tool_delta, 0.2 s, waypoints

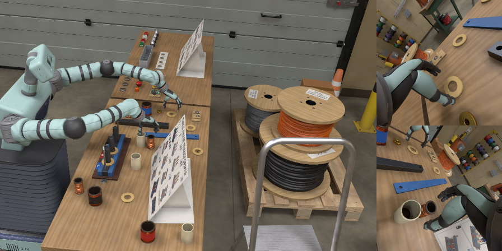R -133 1161 1576, -1 100 0, 90 1 44, 66, tips 12 0 104, 18 78 105, 3 79 105. L -23 1213 1895, 0 100 0, -100 0 7, 68, tips 13 1 104, 18 -79 105, 4 -79 105. Base. Camera 2085, 3 58 82, 100 -6 0

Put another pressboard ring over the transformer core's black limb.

R500516507498499500501t500500500i500500500m500500500 L500500500t500499500i500500500m500500500 B500500500
